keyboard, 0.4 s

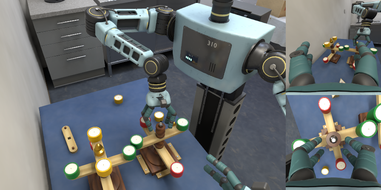R 55 621 567, 6 94 -35, -98 -1 -19, 55, tips 18 -36 131, 19 36 131, -19 33 131, -19 -34 131. L 118 476 260, -78 7 62, 62 13 77, 112, tips 19 66 131, 19 -66 131, -19 -66 131, -19 66 131. Base. Camera 808, -1 65 76, 100 1 0

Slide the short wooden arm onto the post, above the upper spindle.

R> a24 r28 w33 q2 x2
